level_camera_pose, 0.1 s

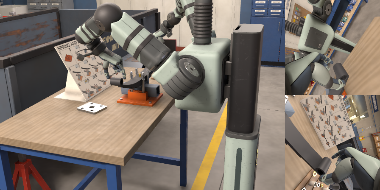R 64 395 1815, 5 97 24, -94 -3 34, 39, tips 13 4 104, 12 75 106, 5 36 62, -8 34 55. L -119 397 1333, 12 97 20, -94 5 34, 39, tips 12 -4 104, 12 -75 106, 5 -36 62, -8 -33 55. Base. Camera 1388, -1 34 94, 100 3 0
R516599704505597524406497534039t500500500i500500500m500500500r500500500 L470599583512597520406505534039t500500500i500500500m500500500r500500500 B500500500

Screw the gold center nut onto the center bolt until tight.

R516593704505597525406497534040t500499500i500501500 L467594577507598521401504515039
